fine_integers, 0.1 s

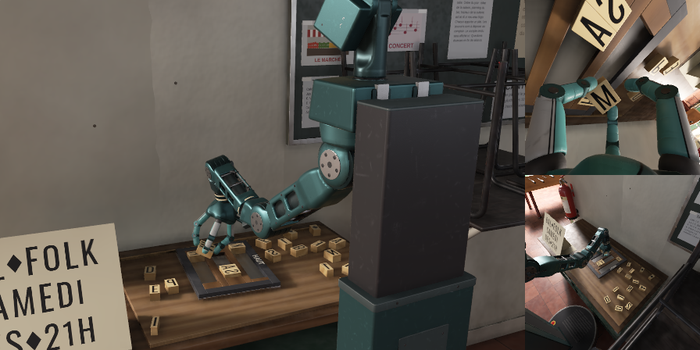R 610 115 93, 4 43 -90, -4 90 43, 50, tips 0 -35 152, 26 15 151, -30 18 152. Base. Camera -847 669 765, 86 -43 -28, -45 -89 1
61007,11473,9313,-500,30160,6895,4998,0,-3516,15198,2570,1484,15103,-3034,1751,15242,0,0,0

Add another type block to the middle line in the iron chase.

58919,8364,9054,-4781,32460,5082,3528,0,-3123,15107,2531,1492,15094,-2545,1458,15128,23,0,3
